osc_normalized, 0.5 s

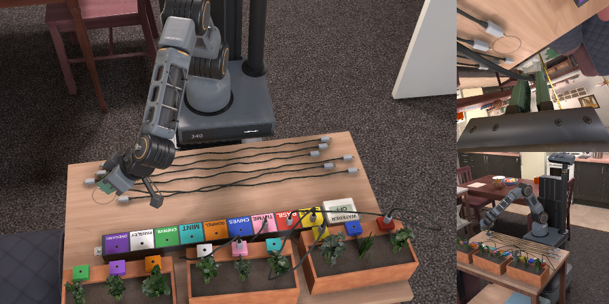R 474 -277 868, -12 -67 -73, 90 -39 21, 12. Base. Camera 1196 -68 1886, -61 7 -79, 11 99 0

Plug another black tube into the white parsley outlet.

[0.081, 0.118, 0.259, 0.268, -0.364, -0.328, 1.00, 0.000, 0.000, 0.000]
